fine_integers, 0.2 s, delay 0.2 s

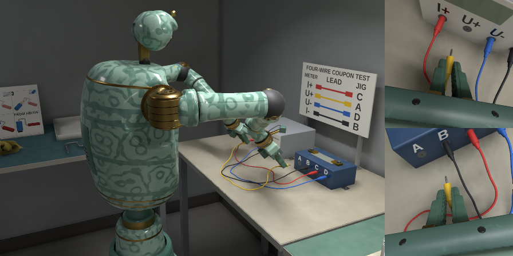R 580 -76 913, 60 -11 -79, -18 -98 1, 10. L 583 228 910, 60 14 -79, 22 -98 0, 10. Base. Camera -219 -1172 1492, 34 89 -31, 93 -36 -2
58016,-7645,91300,29060,-2549,9863,1031,58291,22832,91030,-28840,-3211,-9893,1032,0,0,0

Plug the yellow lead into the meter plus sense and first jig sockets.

62661,-5666,90134,29817,504,10079,0,61780,22320,89988,-29521,-604,-10107,0,6,1,-2
